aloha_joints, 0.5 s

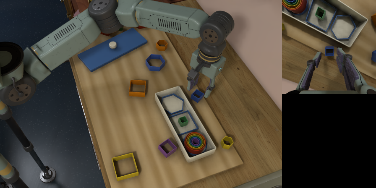R joints -20 107 81 72 76 104 96, 784 -185 981, -1 0 -100, -48 88 1, 46. Torso joints 605. Base. Camera 402 -672 1727, 21 56 -80, 94 -34 1
[-0.343, 1.865, 1.407, 1.262, 1.330, 1.816, 1.673, 0.38, 0.605, 0.000, 0.000, 0.000]

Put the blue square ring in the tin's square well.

[-0.344, 1.861, 1.410, 1.269, 1.334, 1.810, 1.671, 0.38, 0.605, 0.000, 0.000, 0.000]
